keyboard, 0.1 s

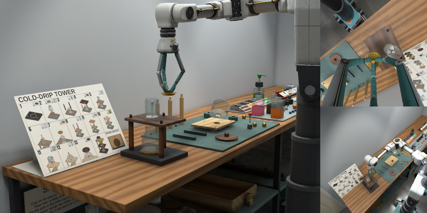R 30 260 1710, 1 100 0, -98 1 19, 8, tips 0 -12 198, 9 5 199, -8 5 199. Base. Camera 518, 0 19 98, 100 0 0

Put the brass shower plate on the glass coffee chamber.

> a9 r1 s7 x8
